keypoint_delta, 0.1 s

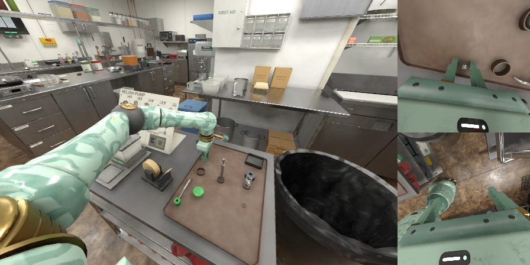R 522 200 -91, 0 100 0, 85 0 -52, 110. L 34 478 482, 1 100 0, -41 0 -91, 29. Base. Head 31 34. Camera 497, 0 56 83, 100 0 0

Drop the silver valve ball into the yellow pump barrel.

R500500500 L500500500507499517492500484 E499500
